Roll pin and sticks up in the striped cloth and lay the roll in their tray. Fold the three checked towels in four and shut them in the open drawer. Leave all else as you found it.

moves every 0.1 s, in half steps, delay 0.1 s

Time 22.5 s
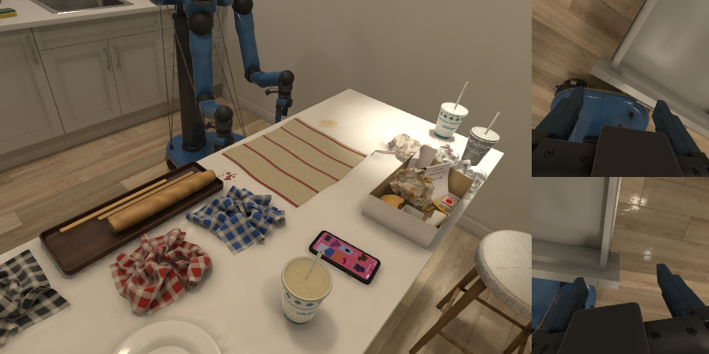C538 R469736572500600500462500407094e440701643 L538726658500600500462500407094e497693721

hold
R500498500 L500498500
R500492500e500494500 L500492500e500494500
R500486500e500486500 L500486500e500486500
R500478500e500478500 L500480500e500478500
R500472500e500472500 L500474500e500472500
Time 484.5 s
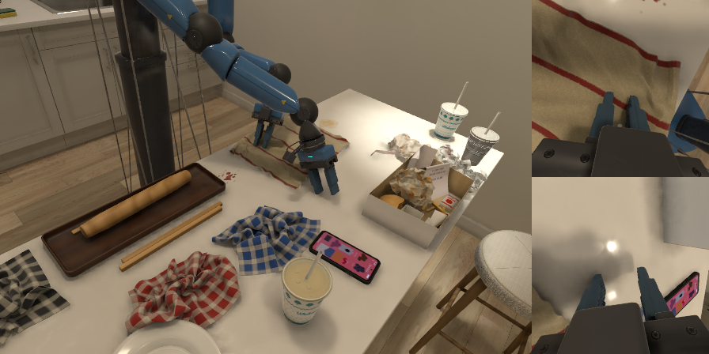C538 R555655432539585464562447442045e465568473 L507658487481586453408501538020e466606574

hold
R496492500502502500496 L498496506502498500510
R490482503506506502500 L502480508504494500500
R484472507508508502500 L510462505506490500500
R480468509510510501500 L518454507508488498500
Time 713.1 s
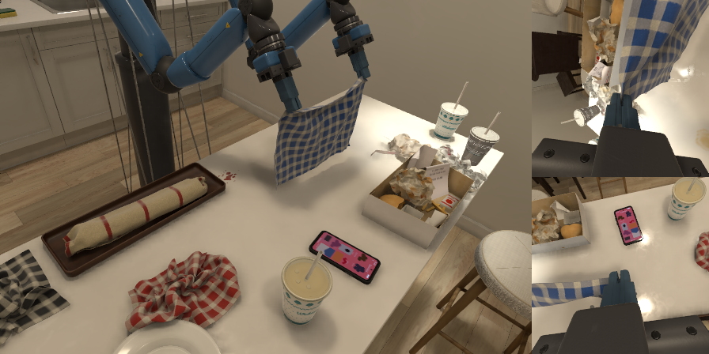C538 R523591426545579458432500427003e441597474 L576591483545579458442562553003e504600544

hold
hold
hold
hold
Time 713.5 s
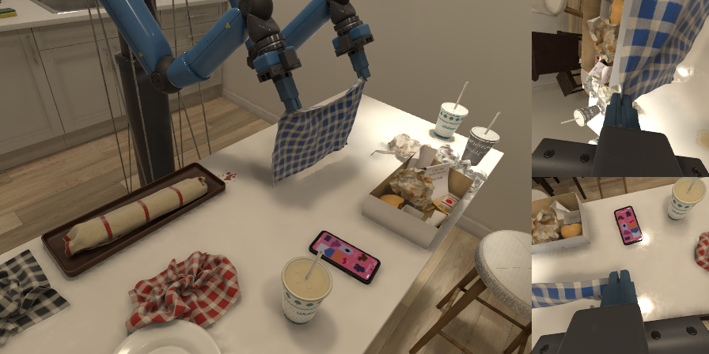C538 R523591426545579458432500427003e441597474 L576591483545579458442562553003e504600544

hold
hold
hold
hold
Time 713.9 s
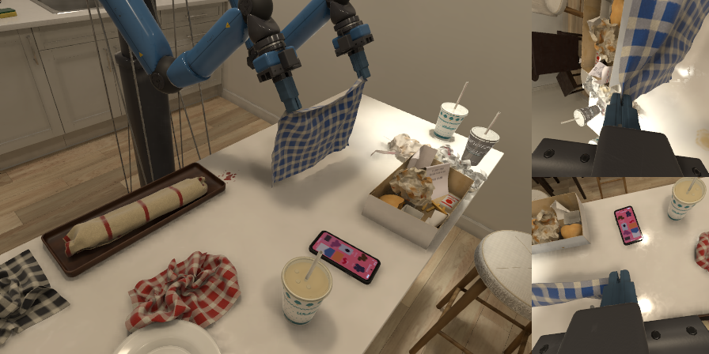C538 R523591426545579458432500427003e441597474 L576591483545579458442562553003e504600544

hold
hold
hold
hold
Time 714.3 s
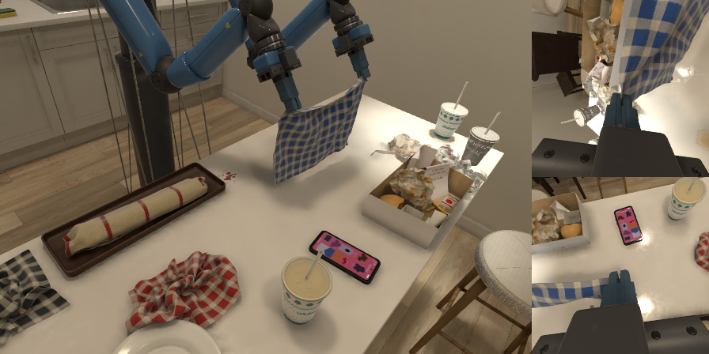C538 R523591426545579458432500427003e441597474 L576591483545579458442562553003e504600544

hold
hold
hold
hold
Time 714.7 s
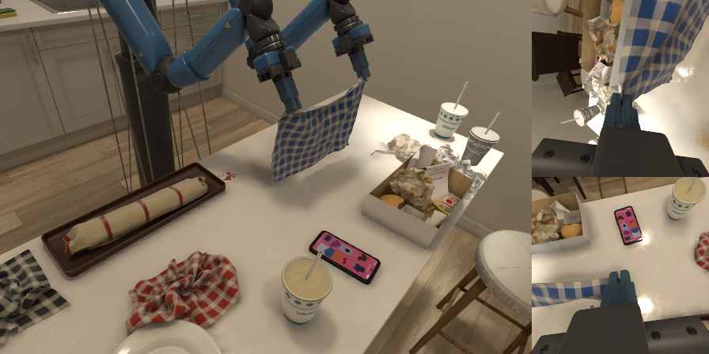C538 R523591426545579458432500427003e441597474 L576591483545579458442562553003e504600544

hold
R494504506 L492504504
R487510513502500500500 L487510511
R479516517 L479516519502500502500
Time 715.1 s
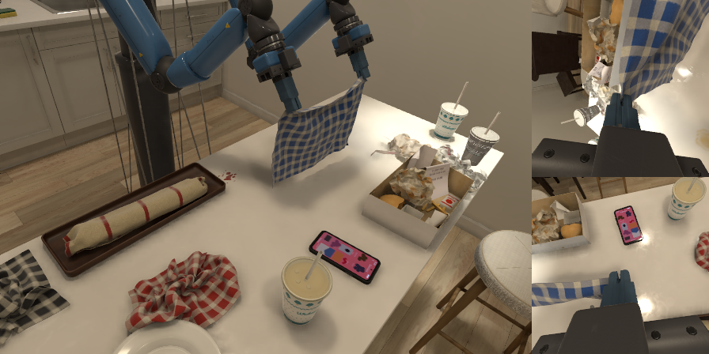C538 R522592427545579458432500427003e439598475 L575592484545579458442562553003e502601545

R473522521502500502500 L473518523
R471524526 L471524526
R473524525502500504500 L473524523502500502500
R473526523 L473524523
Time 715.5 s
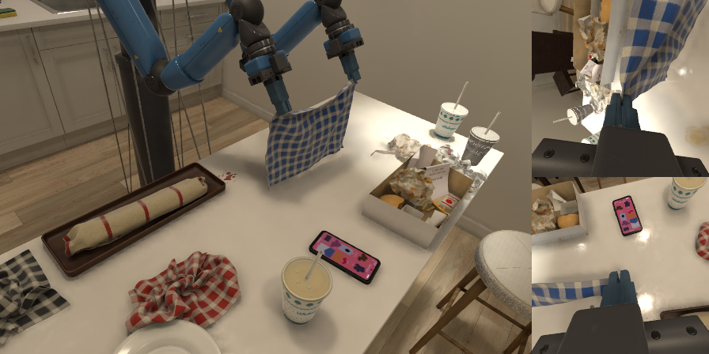C538 R516597432544580459432500427003e433602478 L569597489544580459441561554003e497604550

R475526523502500502500 L475526523502500504500
R475528523502500504500 L475528523502500504500
R473526523502500504500 L475528523
R473528523504500504500 L475526523502500502500
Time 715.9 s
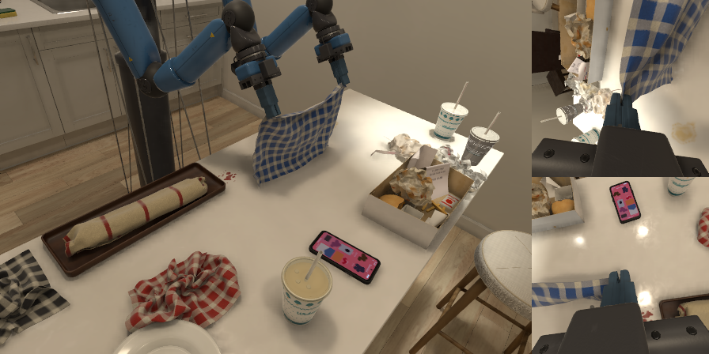C538 R512602436543581460432500427003e429605481 L565602493542581460440558555003e492607554

R475528523 L473526523504500504500
R475528523502500502500 L473528523
R475526523502500502500 L475528523502500502500
R475526523502500504500 L475528523502500504500
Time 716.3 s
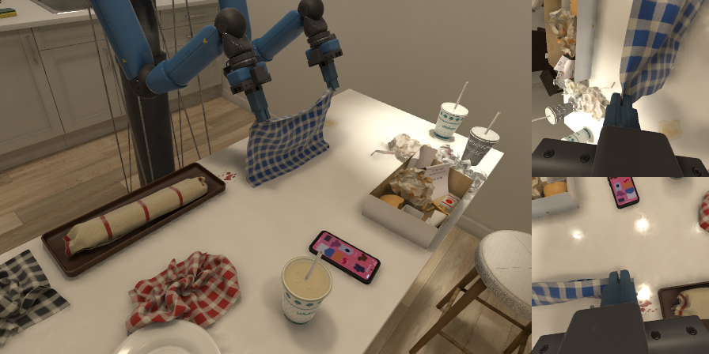C538 R506608442541583462432500427003e422608484 L559608498541583462439556556003e486610559

R475528523504500504500 L475528523504500504500
R473528525504500504500 L475528523504500504500
R475528523502500504500 L473526523
R475528523502500504500 L473526523502500504500
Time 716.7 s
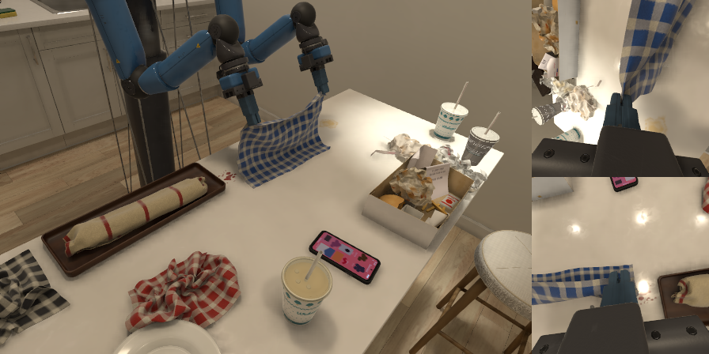C538 R500615448539585464432500427003e413611488 L553615504539585464437553557003e477612566

R473528523504500504500 L475528523504500504500
R475526523 L475528523504500504500
R475526523504500502500 L475528523
R475528523504498504500 L475528523502500504500
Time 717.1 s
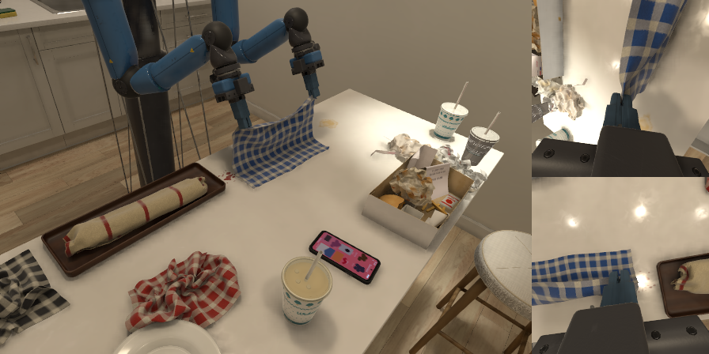C538 R494621453537587466432500427003e406612491 L547621509536587466436550558003e470613571

R475528523502498504500 L475528521504500504500
R481522519502500504500 L479522517
R487514513 L485514513502500502500
R492508506 L492508506
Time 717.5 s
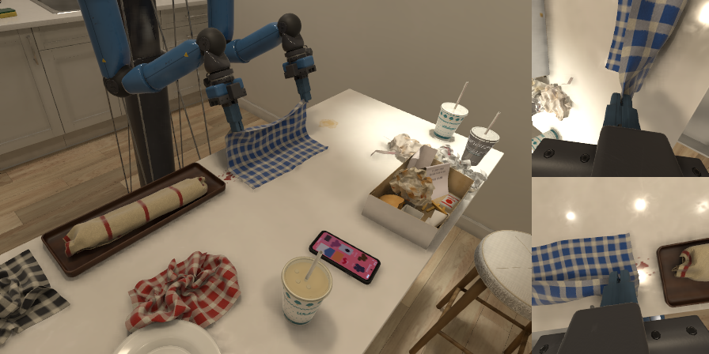C538 R489627457534588468432500427003e400613492 L542627514535588468435548559003e465613575

hold
hold
hold
hold
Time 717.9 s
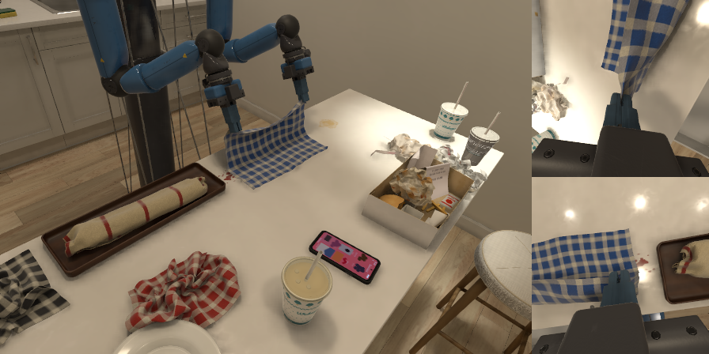C538 R489627458534588468432500427003e400613493 L542628514534588468435547559003e465613575

R504500496502500502500 L506500498
R510502491 L512500493502502502500
R517504485504500504500 L517504487504502504500
R521508481504500506500 L521508483504500506500
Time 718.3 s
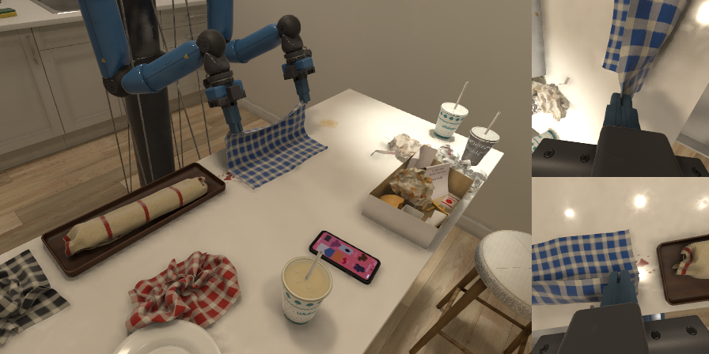C538 R490628456533589469432500427003e403612492 L543628513533589469435546560003e468613573

R521508481504500506500 L523508481504500506500
R521508481504500506500 L523508481506500506500
R519510483506500506500 L521508483506500506500
R517510483506500504500 L519510485504500506500
